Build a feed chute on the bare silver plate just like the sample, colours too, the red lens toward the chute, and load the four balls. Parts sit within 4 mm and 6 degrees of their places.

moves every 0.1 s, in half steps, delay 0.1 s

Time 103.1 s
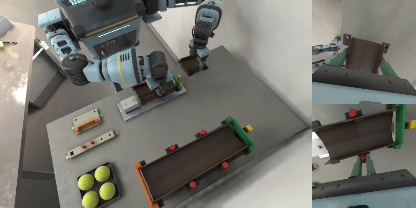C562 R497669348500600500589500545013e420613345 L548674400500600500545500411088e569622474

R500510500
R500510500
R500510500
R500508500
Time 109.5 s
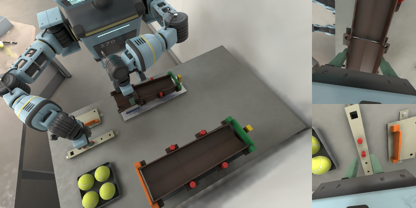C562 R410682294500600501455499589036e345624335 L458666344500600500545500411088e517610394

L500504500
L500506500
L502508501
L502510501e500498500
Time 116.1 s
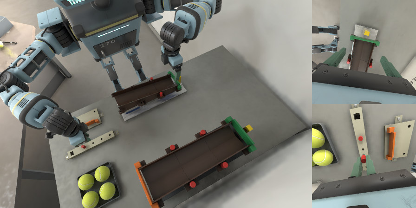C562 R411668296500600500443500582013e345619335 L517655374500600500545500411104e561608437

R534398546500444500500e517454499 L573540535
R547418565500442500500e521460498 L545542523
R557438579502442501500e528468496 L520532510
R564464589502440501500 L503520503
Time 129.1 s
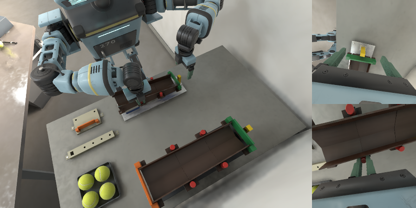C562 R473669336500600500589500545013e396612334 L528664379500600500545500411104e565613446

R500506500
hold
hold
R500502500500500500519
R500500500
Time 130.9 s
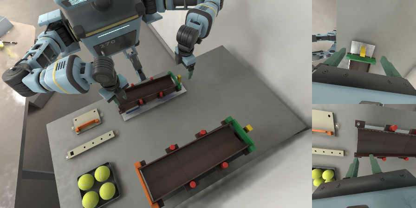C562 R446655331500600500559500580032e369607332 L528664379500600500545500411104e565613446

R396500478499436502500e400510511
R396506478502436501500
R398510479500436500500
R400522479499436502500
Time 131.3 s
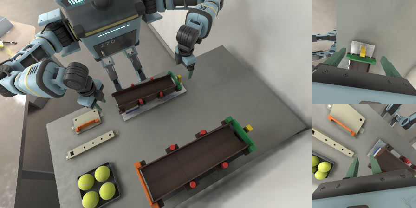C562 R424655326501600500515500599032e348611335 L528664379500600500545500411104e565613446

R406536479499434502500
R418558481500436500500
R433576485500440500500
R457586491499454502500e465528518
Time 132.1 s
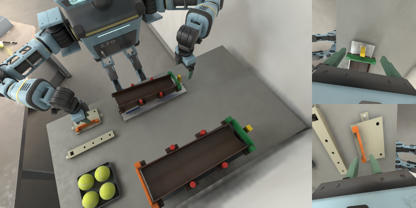C562 R403681321500600501455499589032e329623343 L528664379500600500545500411104e565613446

R500506500
hold
hold
hold
R499514497
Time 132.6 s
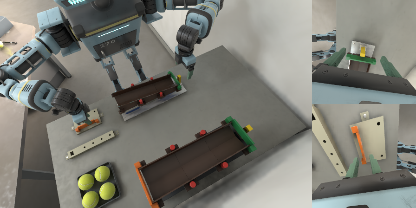C562 R403682321500600500455499589032e329624343 L528664379500600500545500411104e565613446

R499530497
R499536497
R501532498
R500526500
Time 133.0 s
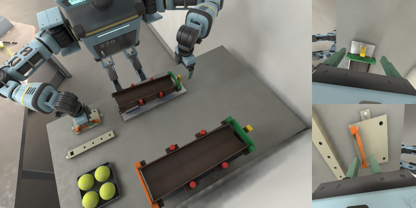C562 R402689321500600501455499590032e329626343 L528664379500600500545500411104e565613446

R500518500
R500510500
hold
hold
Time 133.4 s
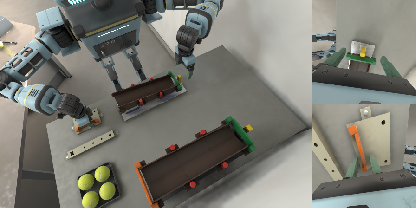C562 R402692321500600501455499589032e329627343 L528664379500600500545500411104e565613446

hold
hold
R500500500500500500468
hold
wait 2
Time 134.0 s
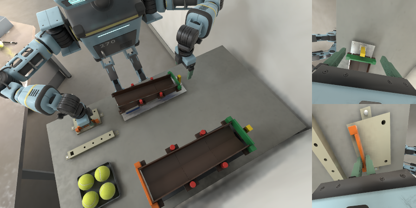C562 R402691321500600500455499589005e329627343 L528664379500600500545500411104e565613446

hold
hold
R499490502
R499474502
R500454500500494500500
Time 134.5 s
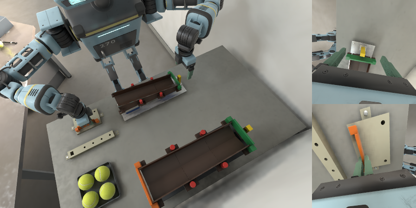C562 R402689321500600500455500589004e329627343 L528664379500600500545500411104e565613446

R502436501500484500500
R503424503500468500500e500468500
R505420504500450500500
R511420505500440500500
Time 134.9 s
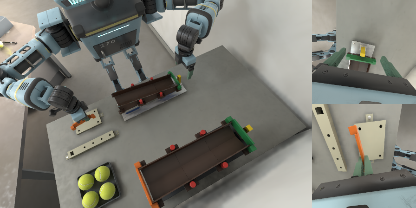C562 R403676321500600500440500580004e329623343 L528663379500600500545500411104e565613446

R516422509501436503500
R524424516499434502500
R533428521500434500500
R544440526500434500500e539472483
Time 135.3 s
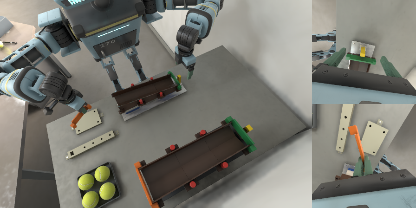C562 R408657325500600500407500537004e334615340 L528664379500600500545500411104e565613446

R555456532500436500500e550470480
R563474539500436500500
R569488540500436500500
R570502543500436500500
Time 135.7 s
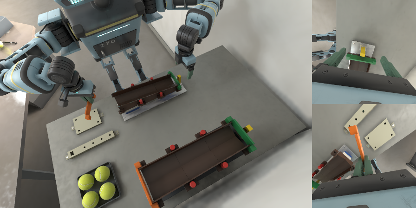C562 R421650333499600500401499489004e347611336 L528664379500600500545500411104e565613446

R574510544500440500500
R563524539501454498500e561502486
R541542523501474498500
R520544510
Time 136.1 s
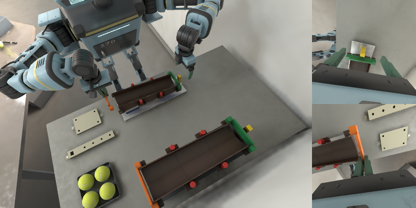C562 R434654340499600500410499457004e358611333 L528664379500600500545500411104e565613446

R507532504500498500500
R501518503
hold
hold
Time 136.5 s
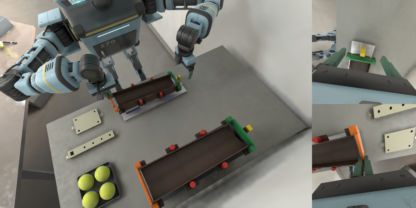C562 R435660341499600500411499455004e360615332 L528664379500600500545500411104e565613446

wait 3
R501500498
R503502499
R506504500
R506504502
R506504502
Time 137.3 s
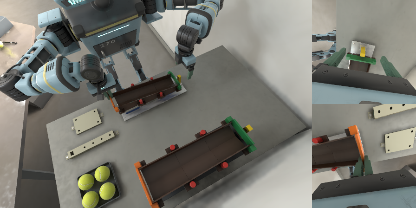C562 R436661341499600500411499455004e360615332 L528664379500600500545500411104e565613446

R507504504
R507504504
R505504504
R506506502
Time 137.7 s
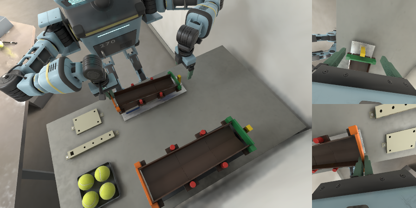C562 R437662341499600500411499455004e362615331 L528664379500600500545500411104e565613446

R504508501
R500510500
R498508499
R500508500
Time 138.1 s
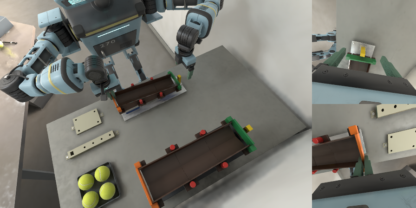C562 R438664342499600500411499455004e362616331 L528664379500600500545500411104e565613446

R500510500
R500510500
R500508500
R500506500
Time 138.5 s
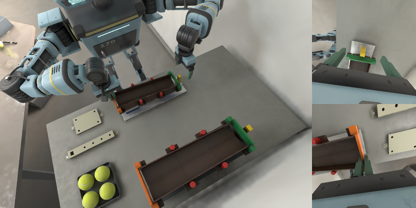C562 R438665342499600500411499455004e362617331 L528664379500600500545500411104e565613446

R500504500
hold
hold
R500502500500500500527 L520502510
R500500500 L543502522
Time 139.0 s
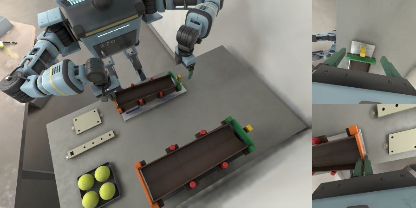C562 R438666342499600500411499455004e362617331 L528664380500600500545500411104e565613446

L568504532
L584506541
L594508546e512510577
R500496500 L598510547e508506576
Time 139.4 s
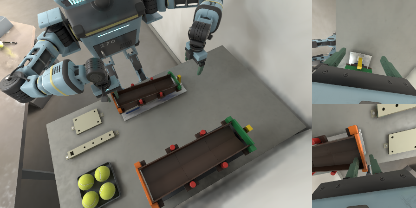C562 R438666342499600500411499455031e362617331 L546665389500600500545500411104e569616462

R500478500 L593514546e504512566
R497458495 L582518540
R484452470500506500500 L556524528
R469456440500516500500 L531524514
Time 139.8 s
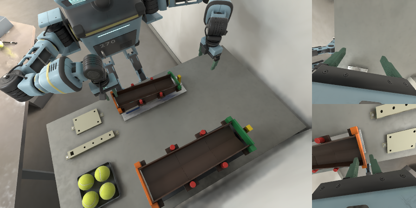C562 R437658339499600500410499456031e361614332 L563669397500600500545500411104e569619474

R455470415500528500500e459484510 L513516506
R450486405500536500500 L504504501
R449496402500540500500
R449500400500542500500
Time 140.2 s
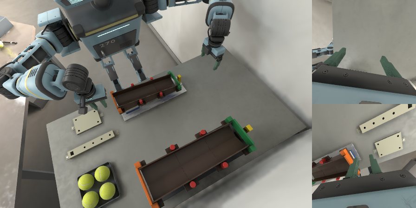C562 R427654320500600501402500480031e352613334 L565671398500600500545500411104e569619475

R450504398500542500500
R449512402499542502500
R450526405497542501500
R455540410498542499500
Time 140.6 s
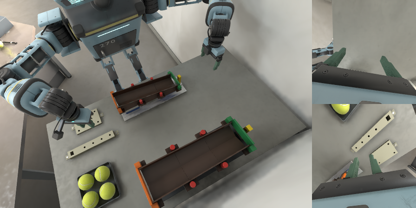C562 R416657298499600501401499512031e349615334 L565671398500600500545500411104e569619475

R466558429500536500500
R478570451500528500500
R489560476498516499500e496518501
R497542491
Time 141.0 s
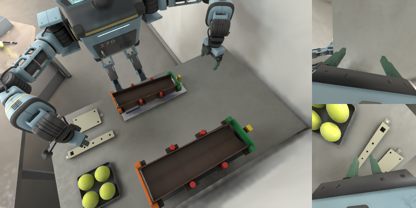C562 R410669287500600501405499532031e350620334 L565671398500600500545500411104e569619475

R501520498
hold
hold
hold
B509500500
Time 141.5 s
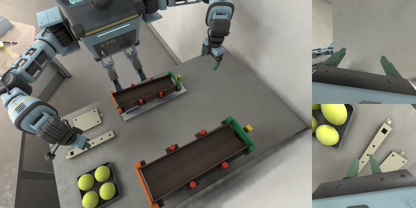C562 R410672287500600500405500532031e349621334 L565671398500600500545500411104e569619475

B523500500
B539500501
B550501501
B554501501
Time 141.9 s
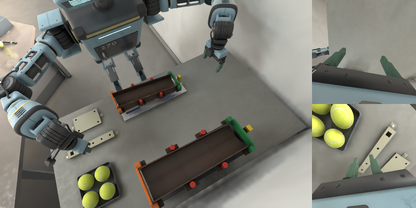C562 R415672276500600500405500532031e356621320 L570671388500600500545499411104e576619462

B552501500
B545500500
B533500500
B517500501
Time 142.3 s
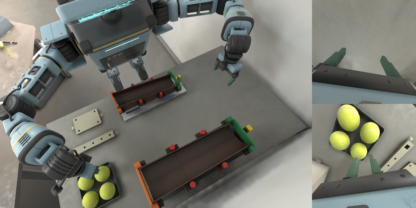C562 R426673257500600501405500532031e365621303 L581671368500600500545500411104e585619444

hold
hold
hold
R501502498
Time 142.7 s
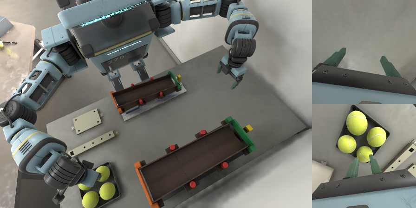C562 R427672256500600500405500532031e366621302 L581671368500600500546500411104e585619444

hold
hold
hold
R502512501500500500540
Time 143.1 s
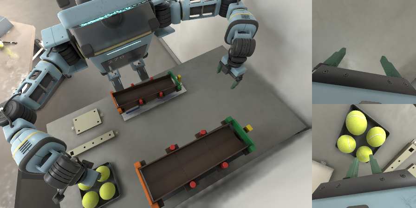C562 R427672255500600500405500532031e366621302 L581671367500600500546500411104e585619444

R504522501500500500540
R504516501500500500540
R502504501500500500528
R500500500
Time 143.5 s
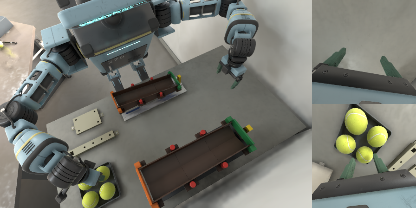C562 R427675255500600500405500532067e366622302 L581671367500600500546500411104e585619444

hold
hold
R501516509
R505536516
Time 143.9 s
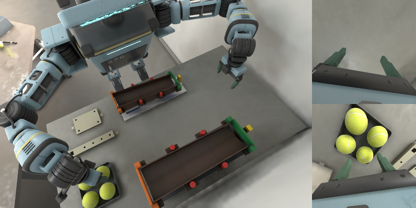C562 R428677256500600500405500532074e366623302 L581671367500600500546500411104e585619444

R505552512
R503556503
R500546500
R500532500
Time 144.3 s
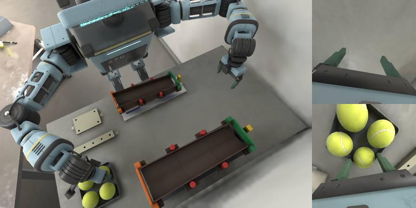C562 R428687258500600501405500532074e366627302 L581671367500600500546500411104e585619444

R500516500
R500506500
hold
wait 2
R500500500499500502477
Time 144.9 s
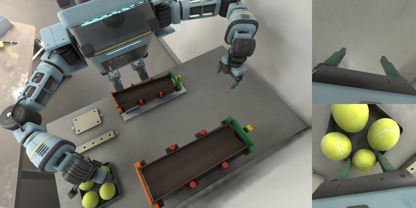C562 R428690258500600500405500532074e366628302 L581671367500600500546500411104e585619444

hold
hold
hold
R500490500
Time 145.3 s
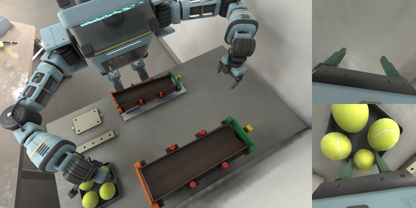C562 R428690257499600500405499532056e366628302 L581671367500600500546500411104e585619444

R499472502
R499448502
R500428500
R501406503500504500500
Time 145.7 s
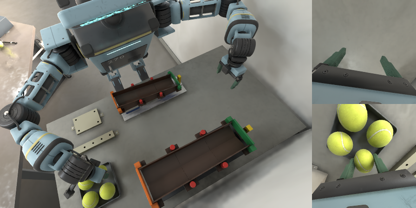C562 R428682258499600500405499532053e365626302 L581671367500600500546500411104e585619444

R506392508500508500500e501452503
R518390524500516500500e508448500
R532398544500530500500
R544422566502544501500
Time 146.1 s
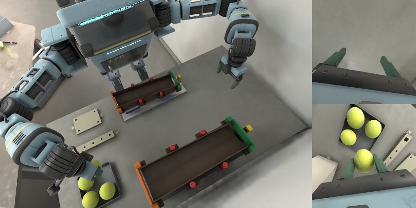C562 R432657263499600500410500545052e367614302 L581671367500600500546500411104e585619444

R556442582502556501500
R565468594502560501500
R568484597500562500500
R570496599500562500500e539480495
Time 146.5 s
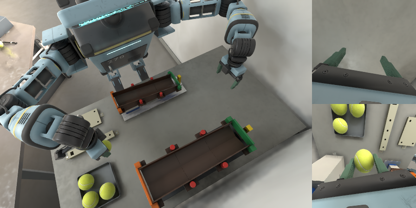C562 R445648282499600500438500578052e373610301 L581671367500600500546500411104e585619444

R570500599503562499500e547478496
R570500599503562499500e554482496
R568500599503562499500e561480498
R570498599501562498500
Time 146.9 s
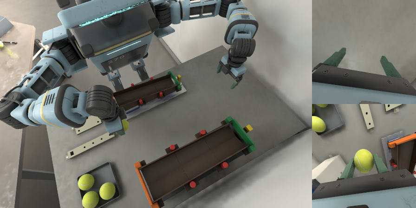C562 R460648304500600500479500598052e384605301 L581671367500600500546500411104e585619444

R569500601502564501500
R570500599502564501500
R570502599500562500500
R570502599500562500500
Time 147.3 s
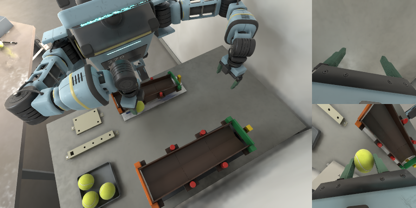C562 R475648326499600500526501597052e402600303 L581671367500600500546500411104e585619444

R570500599503562499500e589466532
R568500599503562499500
R567502601500562500500
R568510599500560500500
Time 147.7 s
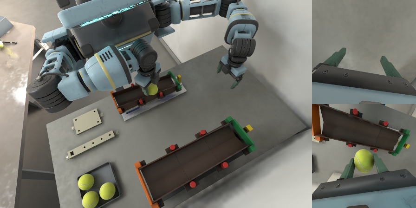C562 R490648347500600500566500575052e422593311 L581671367500600500546500411104e585619444

R568520597501556498500
R561540586501546498500
R549568570500532500500
R532582546502520501500e552554516
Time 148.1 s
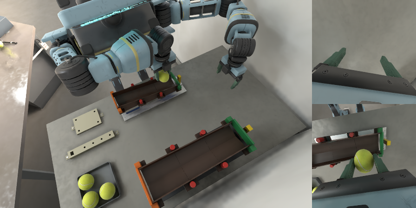C562 R503657366500600499588501548052e440593323 L581671367500600500546500411104e585619444

R515578519e526560496
R503560503501502498500e511540493
R498536499e502520494
R500516500e501514496
